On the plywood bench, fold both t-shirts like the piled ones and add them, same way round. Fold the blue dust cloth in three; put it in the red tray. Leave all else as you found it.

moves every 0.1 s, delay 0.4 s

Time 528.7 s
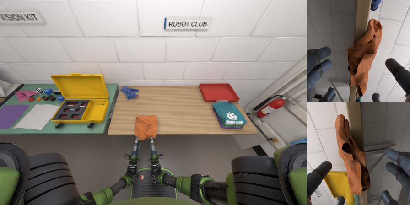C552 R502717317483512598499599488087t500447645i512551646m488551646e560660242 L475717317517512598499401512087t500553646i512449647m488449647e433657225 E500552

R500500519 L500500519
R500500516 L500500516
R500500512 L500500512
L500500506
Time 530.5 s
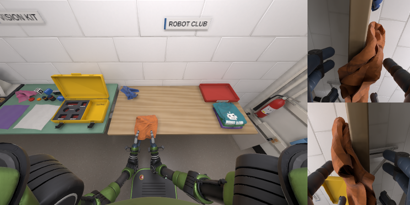C552 R502717329484512598500599488074t500454645i512545646m488545646e556660245 L475717329518512598500401512076t500548646i512455647m488454647e441658228 E500552

R501499495t500505500i500495500m500495500 L501499495t500495500i500505500m500505500
R500499496t500505500i500495500m500495500 L501499496t500495500i500505500m500505500
R500498496t500505500i500495500m500495500 L500498496t500495500i500505500m500505500
R500498496t500505500i500495500m500495500 L500497496t500495500i500505500m500505500
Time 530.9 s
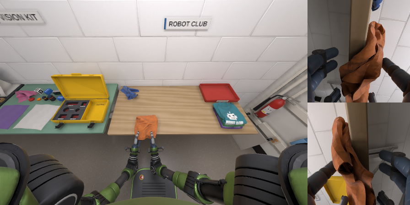C552 R502717328484512598500599488061t500461645i512539646m488539646e556660244 L475717328518512598500401512065t500542646i512461647m488459647e441658227 E500552

R501497496t500505500i500495500m500495500 L500497496t500495500i500505500m500505500
Rt500505500i500495500m500495500 L500497496t500495500i500505500m500505500
R500497497t500505500i500495500m500495500 L500497497t500494500i500505500m500506500
R500497498t500505500i500495500m500495500 Lt500494500i500505500m500506500
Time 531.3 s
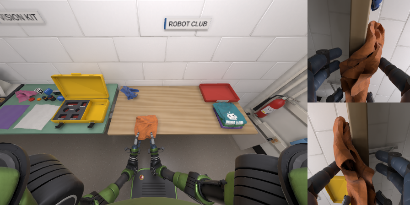C552 R502717327484512598499599488051t500466645i512534646m488534646e557660244 L475717327518512598499401512055t500537646i512466647m488464647e440658226 E500552

R500497499t500505500i500495500m500495500 L501497499t500494500i500505500m500506500
R500497499t500505500i500495500m500495500 L501497499t500494500i500505500m500506500
R500497499t500505500i500495500m500495500 L500497499t500494500i500505500m500506500
R500497499t500505500i500495500m500495500 L500497499t500494500i500505500m500506500
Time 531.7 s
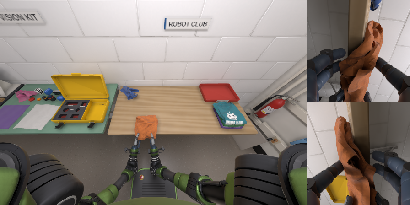C552 R502716326484512598500599488039t500472645i512528647m488528647e558660243 L475716326518512598500401512043t500531646i512472647m488470647e439657225 E500552

R500497499t500505500i500495500m500495500 L500497500t500494500i500505500m500506500
R501497500t500505500i500495500m500495500 L500497500t500494500i500505500m500506500
R501497500t500505500i500495500m500495500 L500497500t500494500i500505500m500506500
R501497500t500505500i500495500m500495500 L500497499t500494500i500505500m500506500
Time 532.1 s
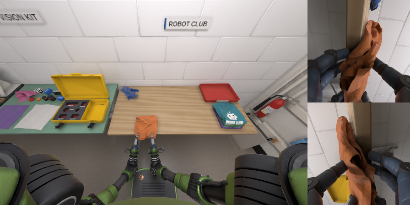C552 R502715326484512598500599488028t500478645i512522646m488522646e559660242 L475715326518512598500401512029t500524646i512478647m488477647e438657224 E500552

R500497499t500505500i500495500m500495500 L501497499t500494500i500505500m500506500
R500497499t500505500i500495500m500495500 L501497499t500494500i500505500m500506500
R500497499t500505500i500495500m500495500 L501497500t500494500i500505500m500506500
Rt500506500i500495500m500495500 Lt500494500i500505500m500507500
